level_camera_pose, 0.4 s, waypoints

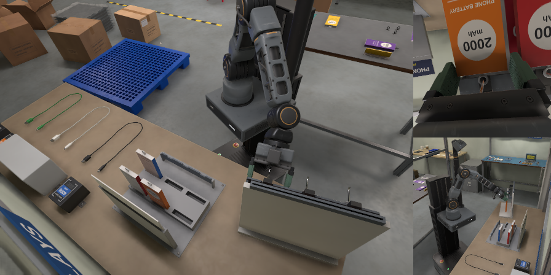R 124 564 297, -29 57 -77, 94 0 -35, 87. Base. Camera 786, -6 77 64, 100 7 0
R531641324471557423594500465087 B500500500

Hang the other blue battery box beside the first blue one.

R534639337
